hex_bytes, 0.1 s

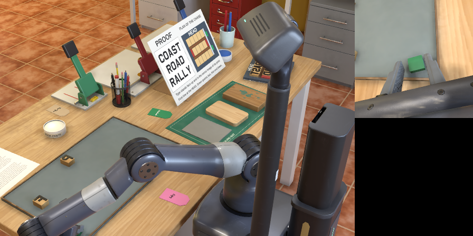R -313 1139 1064, 26 64 72, 94 0 -34, 38. Base. Camera 1189, 0 57 82, 100 0 0

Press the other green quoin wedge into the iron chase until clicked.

7C37FA83A800800800A7A800800800
